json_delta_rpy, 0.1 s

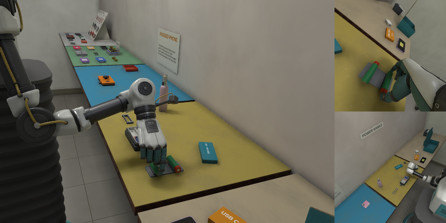R 366 -459 913, 0 0 -100, -14 -99 0, 48, tips 15 3 125, 15 87 126, 6 44 74, -10 40 66, -21 39 59. Base. Camera 5 -1065 1381, 50 78 -39, 85 -52 6

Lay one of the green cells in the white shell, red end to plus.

{"arm": {"grip": 0.34, "thumb": {"thumb_x": 0.5, "thumb_y": 3.9, "thumb_z": -0.1}, "index": {"index_x": 0.5, "index_y": -4.6, "index_z": 0.0}, "middle": {"middle_x": 0.0, "middle_y": 0.0, "middle_z": -2.1}, "ring": {"ring_x": 0.0, "ring_y": 0.0, "ring_z": -1.6}, "little": {"little_x": -0.2, "little_y": 0.0, "little_z": -1.0}}}
